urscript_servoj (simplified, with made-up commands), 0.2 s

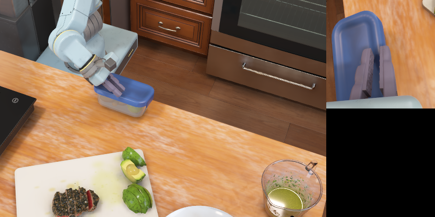R joints 14 14 -61 112 49 76 53, 372 -362 102, 77 -2 -64, -2 -100 0, 10. Torso joints 356. Camera 837 -1274 1244, -22 61 -77, 93 37 3
servoj([0.2396, 0.2395, -1.0592, 1.9463, 0.8470, 1.3249, 0.9238])
rq_move(219)
set_torso([0.356])

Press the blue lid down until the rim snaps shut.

servoj([0.1347, 0.1841, -1.0771, 1.9557, 0.8993, 1.2169, 1.0414])
rq_move(222)
